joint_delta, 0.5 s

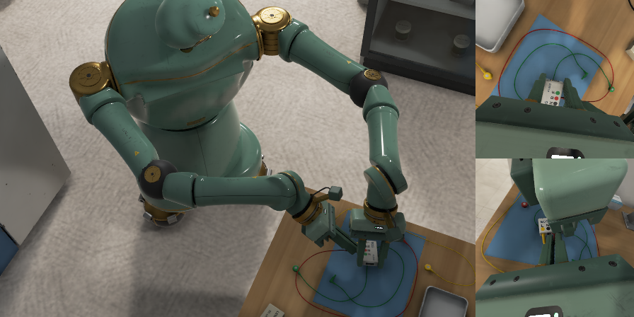R joints 111 -9 -75 56 -145 57 -21, 779 189 46, 61 53 -58, 79 -40 47, 4. L joints 120 29 -78 58 -119 87 157, 826 211 47, 39 -25 -89, -45 -89 5, 34. Torso joints 23. Camera 1251 -181 1250, -55 15 -82, 35 93 -6

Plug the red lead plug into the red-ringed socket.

R501484502474505491493496 L500500500500501502500466
